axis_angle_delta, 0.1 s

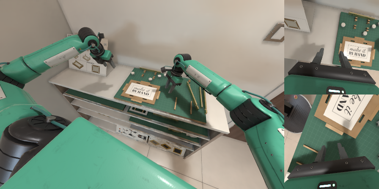R 648 124 884, -16 13 -98, 67 74 -1, 40. L 532 508 1016, 42 7 -90, 17 -99 0, 52. Base. Camera 125 42 1376, 59 32 -74, 48 -88 0

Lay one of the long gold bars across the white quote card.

right position: 1.1 -2.0 0.3; rotation: 0.18 0.14 -0.97 15.4
left position: -1.2 2.2 4.1; rotation: 0.16 -0.99 0.00 6.8
base: 0.0 0.0 0.0
